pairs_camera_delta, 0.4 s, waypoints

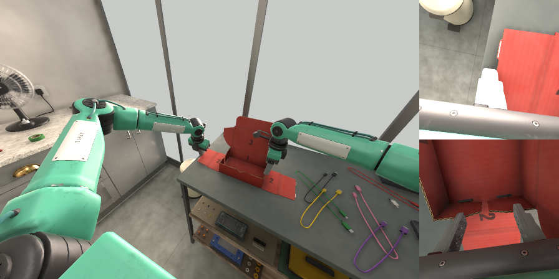R 272 126 652, -4 80 59, 43 -52 74, 67. L -49 82 817, 8 67 73, 87 31 -38, 0. Base. Camera 547, 0 -83 -56

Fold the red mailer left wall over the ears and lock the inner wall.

R: position x=+1 y=+9 z=+7 rotation rx=-0.9 ry=-0.2 rz=+0.2 grip=+1 | L: position x=+7 y=-21 z=-17 rotation rx=-6.5 ry=+5.0 rz=-9.9 | base forward=+0 left=+0 turn_left=+0.0
